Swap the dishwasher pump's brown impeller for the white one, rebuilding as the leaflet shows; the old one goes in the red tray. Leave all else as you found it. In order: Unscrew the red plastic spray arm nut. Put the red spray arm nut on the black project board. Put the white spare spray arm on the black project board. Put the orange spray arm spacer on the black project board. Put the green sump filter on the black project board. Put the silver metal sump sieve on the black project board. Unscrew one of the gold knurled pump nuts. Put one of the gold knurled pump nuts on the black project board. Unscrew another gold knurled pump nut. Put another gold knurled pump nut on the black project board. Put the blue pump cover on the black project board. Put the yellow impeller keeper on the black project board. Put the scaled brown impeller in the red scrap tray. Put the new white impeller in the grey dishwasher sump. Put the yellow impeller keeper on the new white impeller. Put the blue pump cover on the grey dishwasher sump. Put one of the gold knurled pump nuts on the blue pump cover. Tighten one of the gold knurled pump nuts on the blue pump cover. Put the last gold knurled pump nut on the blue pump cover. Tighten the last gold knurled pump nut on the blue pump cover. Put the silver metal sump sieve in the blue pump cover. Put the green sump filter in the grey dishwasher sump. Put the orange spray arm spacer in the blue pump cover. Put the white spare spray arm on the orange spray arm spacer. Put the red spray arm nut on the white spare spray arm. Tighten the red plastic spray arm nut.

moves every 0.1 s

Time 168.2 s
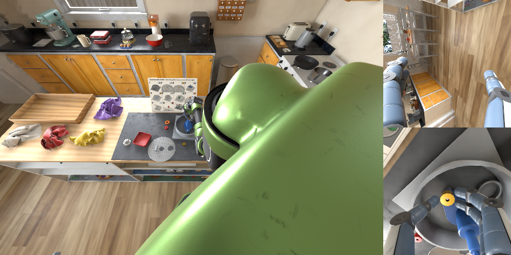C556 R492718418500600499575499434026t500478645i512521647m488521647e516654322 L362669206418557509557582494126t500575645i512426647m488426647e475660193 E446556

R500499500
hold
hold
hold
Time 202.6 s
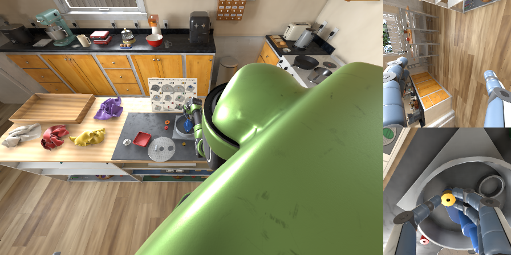C556 R491718418500600500572500431016t500483645i512516646m488516646e516655321 L362669206418557509557582494126t500575645i512426647m488426647e475660193 E446556

R500499499500474500500i500493497m500493497
R500499498500453500500t500509497
R500498498500437500500i500494498
R500498498500429501500m500494498
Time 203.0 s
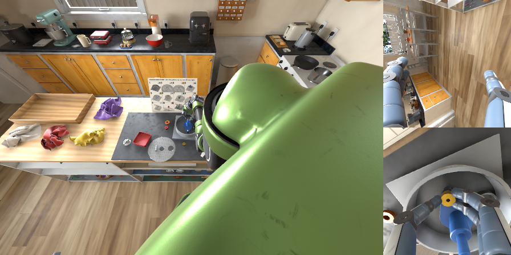C556 R491718418501600500597499475015t500483645i512515646m488515646e516652327 L362669206418557509557582494126t500575645i512426647m488426647e475660193 E446556

R501498498500427501500
R501498498499426501500
R501498498499426501500
R501498498499429501500
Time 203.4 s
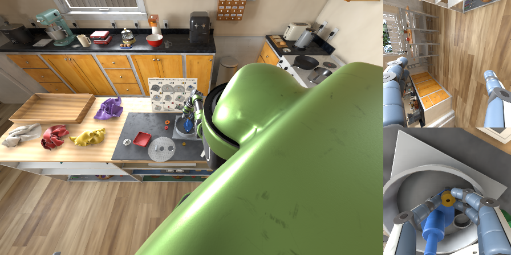C556 R492718418501600501584499555015t500483645i512515646m488515646e515642342 L362669206418557509557582494126t500575645i512426647m488426647e475660193 E446556

R501498498499449501500
R501498498499471500500
hold
hold
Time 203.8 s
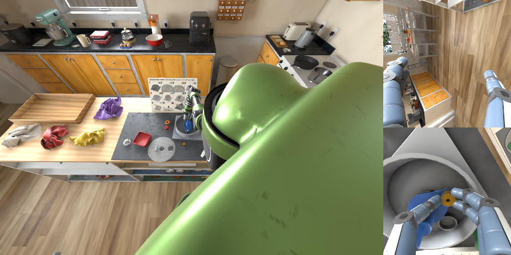C556 R492718418500600500560500580015t500483645i512515646m488515646e513635350 L362669205418557509557582494126t500575645i512426647m488426647e475660192 E446556

hold
hold
R501498499500502500500t500504498i500497499m500497499
R501498499500508500500t500499500i500499500m500499500
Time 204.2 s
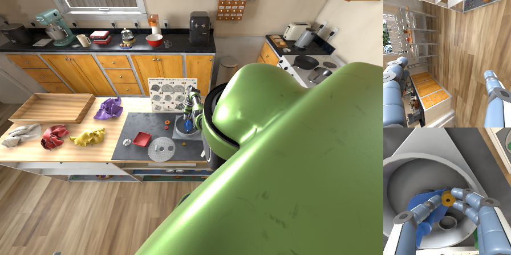C556 R492718418500600500561500579016t500483645i512515646m488516646e513635350 L362669205418557509557582494126t500575645i512426647m488426647e475660192 E446556

R500498499500527500500t500499500i500502500m500502500
R500499499500549500500t500498500i500503500m500503500
R500499499500565500500t500497500i500504500m500504500
R500499499500572500500i500503500
